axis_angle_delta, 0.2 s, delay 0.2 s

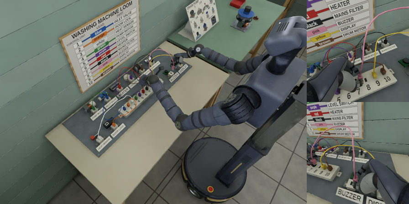R 648 -120 84, -3 63 -77, 100 4 0, 6, tips 15 32 124, 15 60 125, 6 45 63, -10 43 56, -22 42 51. L 666 132 85, 3 -36 -93, -100 -8 0, 5, tips 15 -33 124, 16 -61 126, 7 -45 63, -10 -43 56, -22 -42 51. Base. Camera 6 826 1194, 39 -44 -81, -73 -69 3

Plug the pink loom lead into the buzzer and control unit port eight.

right position: -0.1 0.6 -0.2; gripper: 0.0; thumb: 0.1 0.9 -0.2; index: 0.1 -0.9 -0.3; middle: 0.0 0.0 0.0; ring: 0.0 0.0 0.0; little: 0.1 -0.1 0.1
left position: 0.0 -0.6 -0.1; gripper: 0.0; thumb: 0.1 -1.0 -0.3; index: 0.0 1.0 -0.3; middle: 0.0 0.0 0.0; ring: 0.0 0.0 0.0; little: 0.1 0.1 0.1
